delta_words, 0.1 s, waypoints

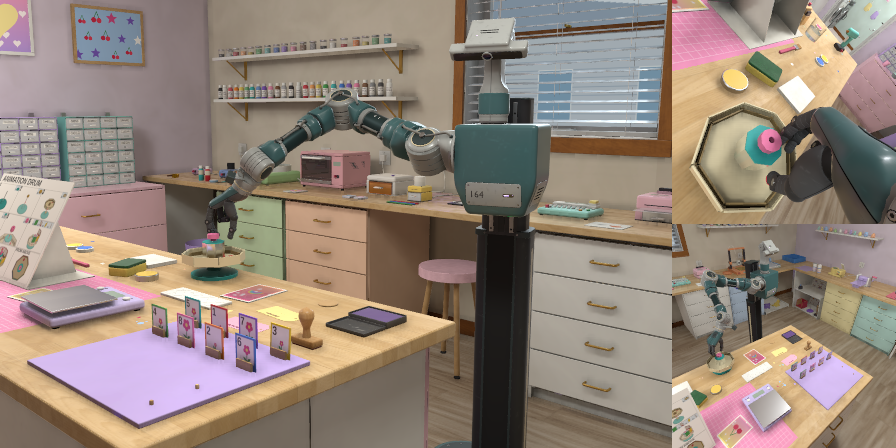R -314 343 1895, -1 100 0, -91 -1 42, 34, tips 16 23 124, 23 73 125, 6 70 125, -10 41 66, -22 39 60. Base. Camera 459, 0 16 99, 100 0 0

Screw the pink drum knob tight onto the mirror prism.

R right 1 near 2 tipaway 0 close 3t500500500i500493499m500500499r500500500l500500500 B500500500
